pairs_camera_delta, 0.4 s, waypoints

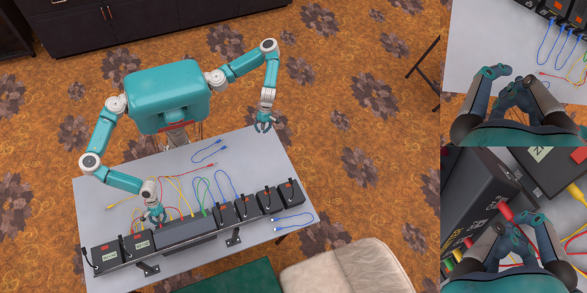R -305 388 1538, 17 85 49, -28 -44 85, 0, tips 0 18 95, 9 0 121, 0 -16 67, -7 0 121. L 219 -82 1594, -6 79 61, -8 61 -79, 0, tips 0 -18 96, 12 0 123, 0 16 66, -12 0 123. Base. Camera 1659, 1 -47 -88

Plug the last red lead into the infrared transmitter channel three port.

R: position x=+0 y=+1 z=-1 rotation rx=-1.1 ry=+0.3 rz=-0.1 grip=+1 thumb thumb_x=+0 thumb_y=+5 thumb_z=-11 index index_x=-11 index_y=+0 index_z=-6 middle middle_x=+0 middle_y=-1 middle_z=+9 ring ring_x=+8 ring_y=+0 ring_z=-4 | L: position x=+0 y=+1 z=+0 rotation rx=-0.2 ry=+0.1 rz=+0.1 grip=+1 thumb thumb_x=+0 thumb_y=-6 thumb_z=-11 index index_x=+0 index_y=+0 index_z=-1 middle middle_x=+0 middle_y=+0 middle_z=+9 ring ring_x=+1 ring_y=+0 ring_z=-1 | base forward=+0 left=+0 turn_left=+0.0
